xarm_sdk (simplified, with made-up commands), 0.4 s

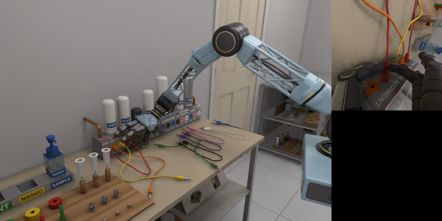R 910 63 849, 36 64 -68, 17 67 72, 8, tips 0 -18 157, 30 93 177, 0 13 160, -30 94 177. Base. Camera 244 987 1415, 43 -84 -33, -89 -46 0
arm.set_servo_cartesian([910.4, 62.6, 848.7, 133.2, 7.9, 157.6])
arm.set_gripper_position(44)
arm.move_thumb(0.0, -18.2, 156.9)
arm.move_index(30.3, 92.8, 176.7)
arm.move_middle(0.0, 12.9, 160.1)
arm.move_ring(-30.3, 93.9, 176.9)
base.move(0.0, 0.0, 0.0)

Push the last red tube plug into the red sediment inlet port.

arm.set_servo_cartesian([918.8, 59.4, 848.7, 133.2, 8.0, 157.4])
arm.set_gripper_position(0)
arm.move_thumb(0.0, -0.1, 145.4)
arm.move_index(30.3, 94.8, 176.7)
arm.move_middle(0.0, -15.7, 139.5)
arm.move_ring(-30.3, 94.9, 175.9)
base.move(0.2, 0.0, 0.0)
